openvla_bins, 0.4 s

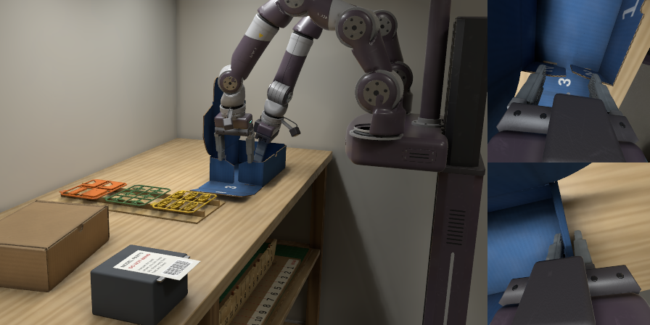R 52 -18 1856, -26 86 44, 36 -33 87, 21. L -22 -17 1620, 5 90 42, 95 9 -30, 76. Base. Camera 447, 2 -97 -23

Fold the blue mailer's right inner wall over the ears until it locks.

128 130 130 138 120 162 39 128 128 128 128 128 128 206 128 128 128
